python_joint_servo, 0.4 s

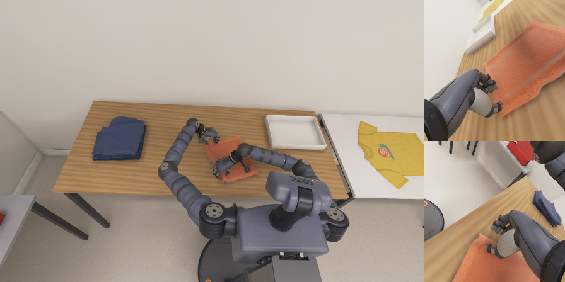R joints 68 5 -77 90 85 -68 -29, 404 153 53, 0 -2 -100, -30 95 -2, 33, tips 15 23 124, 21 70 125, 4 71 125, -12 71 122, -27 73 109. L joints 68 42 -66 67 104 -68 -57, 628 219 53, 1 -5 -100, -29 96 -5, 32, tips 15 -23 124, 21 -70 125, 4 -71 125, -13 -71 121, -28 -72 109. Torso joints 626. Base. Camera -177 284 1152, 60 -5 -80, 1 -100 7
right.servo_j([1.183, 0.093, -1.347, 1.568, 1.476, -1.192, -0.512])
right.gripper.move(0.033)
right.move_thumb(0.015, 0.023, 0.124)
right.move_index(0.021, 0.070, 0.125)
right.move_middle(0.004, 0.071, 0.125)
right.move_ring(-0.012, 0.071, 0.122)
right.move_little(-0.027, 0.073, 0.109)
left.servo_j([1.193, 0.725, -1.149, 1.173, 1.816, -1.188, -0.994])
left.gripper.move(0.032)
left.move_thumb(0.015, -0.023, 0.124)
left.move_index(0.021, -0.070, 0.125)
left.move_middle(0.004, -0.071, 0.125)
left.move_ring(-0.013, -0.071, 0.121)
left.move_little(-0.028, -0.072, 0.109)
torso.move(0.626)
base.move(0.000, 0.000, 0.000)

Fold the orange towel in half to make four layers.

right.servo_j([1.195, 0.080, -1.340, 1.565, 1.481, -1.201, -0.500])
right.move_thumb(0.015, 0.022, 0.124)
right.move_index(0.021, 0.071, 0.126)
right.move_little(-0.028, 0.072, 0.110)
left.servo_j([1.200, 0.736, -1.142, 1.182, 1.819, -1.204, -0.989])
left.move_index(0.021, -0.070, 0.126)
